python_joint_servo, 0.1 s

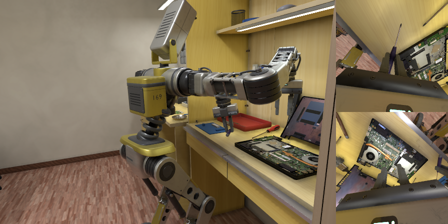R joints 89 105 -71 121 100 -105 -9, 261 -448 194, 0 0 -100, -46 89 0, 28. L joints 76 -18 -89 93 68 -89 -43, 261 -201 69, 10 -17 -98, 46 -87 20, 15. Torso joints 312. Base. Camera -572 -837 399, 58 78 -22, 80 -60 -5
right.servo_j([1.559, 1.831, -1.242, 2.121, 1.743, -1.838, -0.161])
right.gripper.move(0.028)
left.servo_j([1.320, -0.312, -1.551, 1.616, 1.184, -1.545, -0.746])
left.gripper.move(0.015)
torso.move(0.312)
base.move(0.000, 0.000, 0.000)

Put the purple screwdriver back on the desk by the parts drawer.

left.servo_j([1.346, -0.295, -1.554, 1.534, 1.293, -1.567, -1.064])
left.gripper.move(0.000)
